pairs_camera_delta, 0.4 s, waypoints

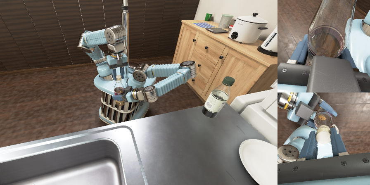R -112 -87 717, -5 74 67, -90 25 -35, 31. L -131 10 811, -87 1 49, 38 -60 70, 60. Camera 1243, 5 -75 -66

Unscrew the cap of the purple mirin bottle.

R: position x=+0 y=+0 z=+0 rotation rx=+0.1 ry=+0.0 rz=+0.0 grip=+17 | L: position x=+0 y=-1 z=+0 rotation rx=+0.1 ry=+0.0 rz=-0.3 grip=-7
